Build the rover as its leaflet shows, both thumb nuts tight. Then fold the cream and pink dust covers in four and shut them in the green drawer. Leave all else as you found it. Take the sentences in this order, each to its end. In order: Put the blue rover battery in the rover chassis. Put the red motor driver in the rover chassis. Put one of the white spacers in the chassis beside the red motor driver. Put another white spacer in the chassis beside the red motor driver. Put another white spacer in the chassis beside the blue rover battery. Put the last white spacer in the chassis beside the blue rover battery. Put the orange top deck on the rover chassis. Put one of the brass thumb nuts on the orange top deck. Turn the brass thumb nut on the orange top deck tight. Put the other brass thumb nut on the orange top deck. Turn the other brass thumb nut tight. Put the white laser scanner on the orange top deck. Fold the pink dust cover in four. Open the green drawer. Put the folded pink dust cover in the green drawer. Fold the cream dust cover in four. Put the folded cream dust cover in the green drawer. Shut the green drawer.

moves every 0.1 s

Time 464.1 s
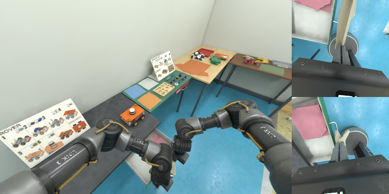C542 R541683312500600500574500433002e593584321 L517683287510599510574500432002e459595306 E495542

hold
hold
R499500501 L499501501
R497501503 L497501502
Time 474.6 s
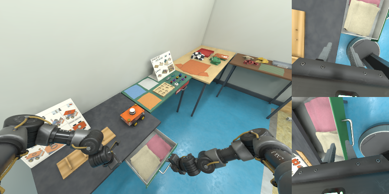C542 R535707316463587533564550442030e610605298 L453679312512595527571511430050e386585302 E495542

R511528489 L482493501499502494500
R508527491 L483494501499501494500
R503523496 L486494501499501496500
R498520501 L489495501499501497500e485491491
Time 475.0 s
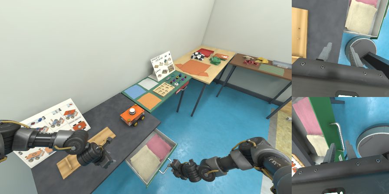C542 R539720312463587534564550442030e608612293 L445676312520595525570504428050e373582294 E495542

R495517505 L491496501499501498500
R494517505 L492496501499500498500
R494515505 L493496500499500498500
R493514505 L493496500
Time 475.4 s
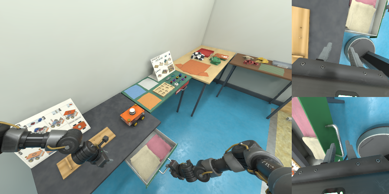C542 R537727314463586534564550442030e602616292 L442674313523594524569501428050e369579291 E495542

R495512505 L494497500500501499500
R496509503 L496497500
R498505502 L497498500500500499500
hold
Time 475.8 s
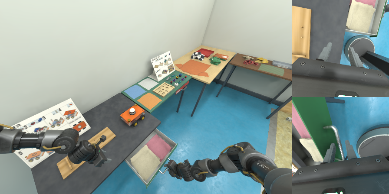C542 R535731315463587534564550442030e599619292 L440673313525594524569500427050e366578290 E495542

hold
hold
R501500500500500500470
hold
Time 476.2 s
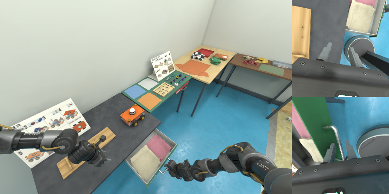C542 R535731315463587534564550442025e599619292 L440673313525594524569500427050e366578289 E495542

hold
L500500500
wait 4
R499500501
R497500503
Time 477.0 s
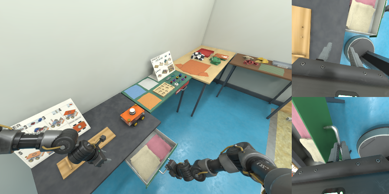C542 R535731315463586534564550442010e599619292 L440673313525594524569500427050e366578289 E495542

R494500505
R491500508
R488500511
R486500513
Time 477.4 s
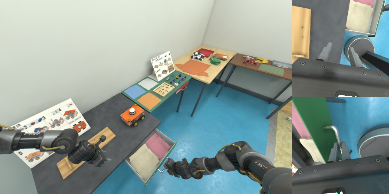C542 R533731318463587534564550442010e596619293 L440673313525594524569500427050e366578289 E495542

R485500514e485501509
R485500514
R485500514
R485500514
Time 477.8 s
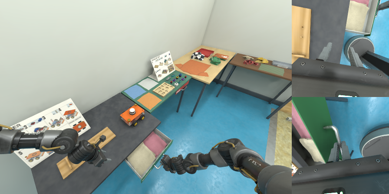C542 R526730324463587533564550442010e590619296 L440673313525594524569500427050e366578289 E495542

R485500514
R484500514
R485500514
R485500514
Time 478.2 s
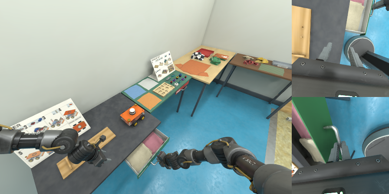C542 R521730329463587533564550442010e584620299 L440673313525594524569500427050e366578290 E495542

R484500514
R485500514
R485500514
R485500514
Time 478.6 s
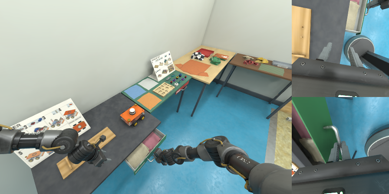C542 R514730335462587533564550442010e577620300 L440673313525594524569500427050e366578290 E495542

R484500514
R484500514
R484500514
R485500514
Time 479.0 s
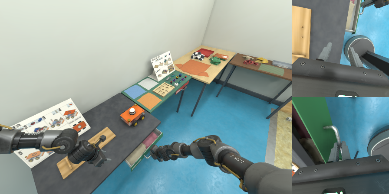C542 R507730341462587533564550442010e569621301 L440673313525594524569500427050e366578289 E495542

R485500513
R485500513
R486500512
R488500511
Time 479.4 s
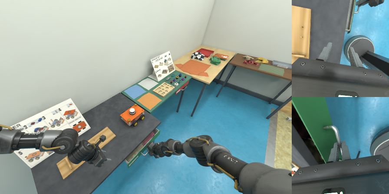C542 R501730347462587533564550442010e560621301 L440673313525594524569500427050e366578289 E495542

R490500509
R491500508
R492500507
R493500506
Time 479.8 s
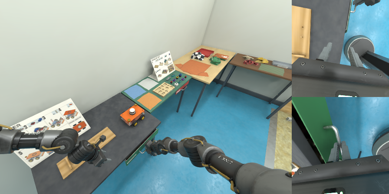C542 R498730350462587533564550442010e553621301 L440673313525594524569500427050e366578289 E495542

R493500505
R494500505
R495500504
R496500503
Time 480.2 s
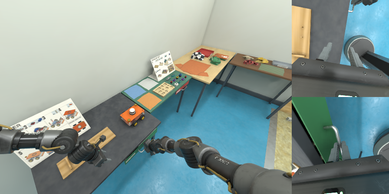C542 R496730352462587533564550442010e548621300 L440673313525594524569500427050e366578289 E495542

R496500503
hold
hold
hold
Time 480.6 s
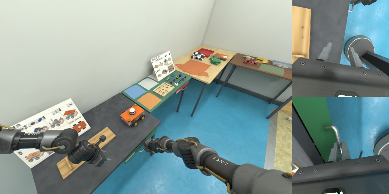C542 R495730353462587533564550442010e546621299 L440673313525594524569500427050e366578289 E495542

R498500501
hold
hold
hold
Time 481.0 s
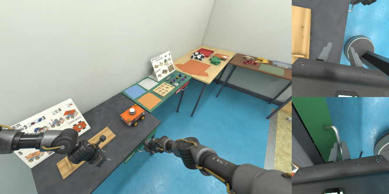C542 R495730353462587533564550442010e546621299 L440673313525594524569500427050e366578290 E495542

R498500501501501500518
hold
hold
hold
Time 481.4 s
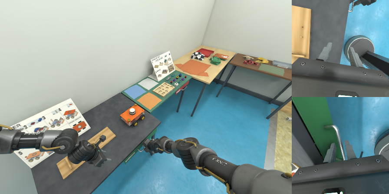C542 R494730353463586534564550442028e545621298 L440673313525594524569500427050e366578289 E495542

R501500500
hold
hold
hold
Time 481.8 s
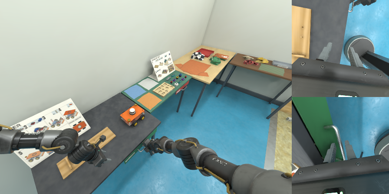C542 R494730353463586534564550442028e545621298 L440673313525594524569500427050e366578289 E495542

R501498499
R503495498
R505490496
R507486494
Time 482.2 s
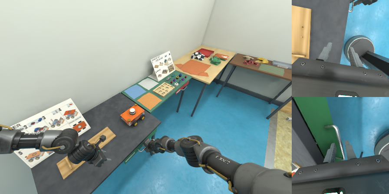C542 R496728352463586534564550442028e552620301 L440673313525594524569500427050e366578289 E495542

R508484493e531487516
R509482493500500500509e529486515
R510481490
R511480489499499500516
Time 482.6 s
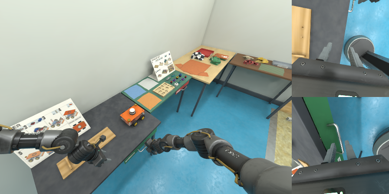C542 R499721349463586534564550441028e565615307 L440673313525594524569500427050e366578289 E495542

R513479488
R515478486500500500509
R516478484
R516477484500500500507
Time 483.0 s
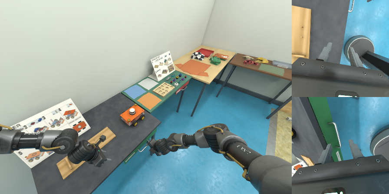C542 R505712343463587534564550442051e578610310 L440673313525594524569500427050e366578289 E495542

R516477484
R515477484
R515479485
R514481486
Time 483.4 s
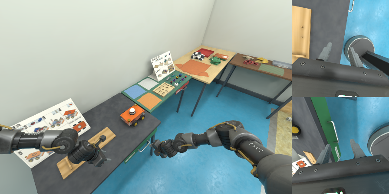C542 R511702336463587534564550442058e590605310 L440673313525594524569500427050e366578289 E495542

R510486490
R506491493500500500503
hold
hold
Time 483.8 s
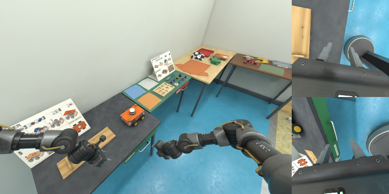C542 R515698333463586534564550442059e595602310 L440673313525594524569500427050e366578289 E495542

hold
hold
hold
hold
